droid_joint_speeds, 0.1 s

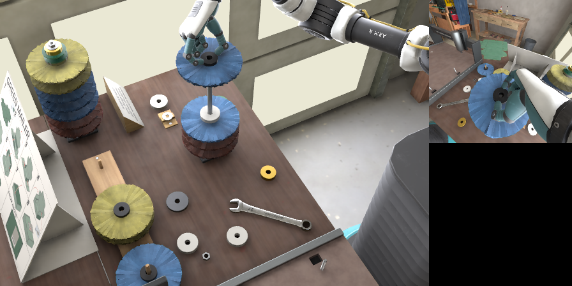R joints 51 66 87 97 -97 9, 480 -454 337, -9 49 -87, 98 22 2, 21, tips 17 22 107, 17 71 108, 6 45 63, -10 43 56, -22 42 51. Torso joints 271. Base. Camera 853 365 1242, -25 -54 -81, -90 43 0

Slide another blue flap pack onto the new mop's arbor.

[-0.46, 0.18, 0.08, 0.19, 0.40, -0.16, 0.94, 0.000, 0.000, 0.000, 0.000, 0.000, 0.000, 0.000, 0.000, 0.000, 0.000, 0.000, 0.000, 0.000, 0.000, 0.000, 0.000, 0.000, 0.000, 0.00]
